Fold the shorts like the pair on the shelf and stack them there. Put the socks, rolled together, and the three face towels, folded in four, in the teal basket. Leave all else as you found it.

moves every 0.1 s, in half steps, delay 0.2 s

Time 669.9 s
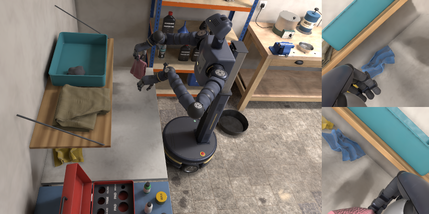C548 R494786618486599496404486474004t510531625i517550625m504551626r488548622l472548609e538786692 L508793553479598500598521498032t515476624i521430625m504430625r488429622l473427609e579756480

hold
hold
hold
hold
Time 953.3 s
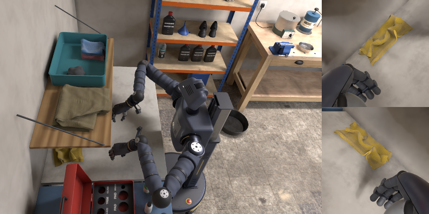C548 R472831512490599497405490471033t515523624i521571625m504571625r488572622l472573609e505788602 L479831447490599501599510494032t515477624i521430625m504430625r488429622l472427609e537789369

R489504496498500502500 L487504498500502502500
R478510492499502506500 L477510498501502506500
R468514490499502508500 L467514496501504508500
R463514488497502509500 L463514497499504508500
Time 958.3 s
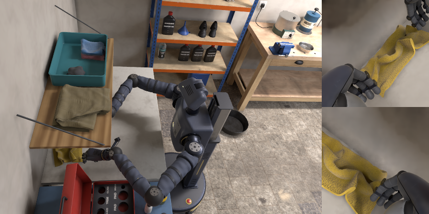C548 R422844495475597496404474489033t515523624i521571625m504571625r488572622l472573609e490799574 L441842443473596506594527479032t515477624i521429625m504430625r488429622l472427609e530798374

R489502498502504498500
R489504498502504498500
R489504498500502498500
R489504498499502496500
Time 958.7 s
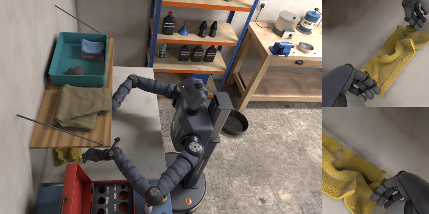C548 R419845494476597498403476491033t515523624i521571625m504571625r488572622l472573609e489798571 L441842443473596506594527479032t515477624i521429625m504430625r488429622l472427609e530798374

R489504498499502496500
R489506498501502496500
R489506498501502496500
R489506498501502494500
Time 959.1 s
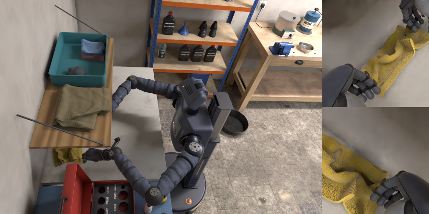C548 R417846494479598498403479493033t515523624i521571625m504571625r488572622l472573609e488799569 L441842443473596506594527479032t515477624i521429625m504430625r488429622l472427609e530798374

R490506500499502494500
R492508499501500494500
R492508499502500487500
R492508499501500484500
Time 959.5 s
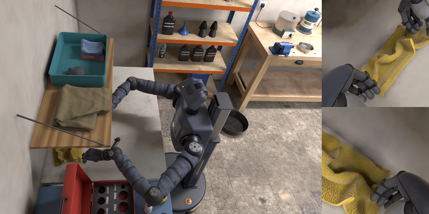C548 R415848494485599499401485493033t515523624i521571625m504571625r488572622l472573609e488799567 L441842444473596506594527479032t515477624i521429625m504430625r488429622l472427609e530798374

R492508499501500484500
R492508499501500484500
R494508499501500486500
R498506500501500492500
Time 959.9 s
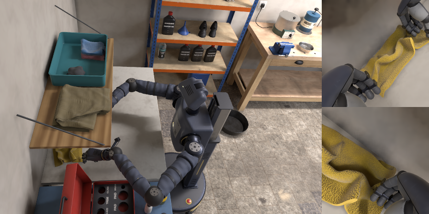C548 R414849493496600499400496493033t515523624i521571625m504571625r488572622l472573609e487799562 L441842443473596506594527479032t515477624i521429625m504430625r488429622l472427609e530798374

hold
hold
hold
hold
hold
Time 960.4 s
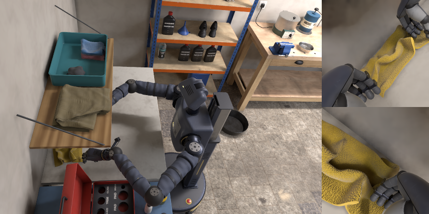C548 R414850493500600500400500493033t515523624i521571625m504571625r488572622l472573609e487799561 L441842443473596506594527479032t515477624i521429625m504430625r488429622l472427609e530798374

R500502500
R500504500
R500506500
hold
R500506500
hold
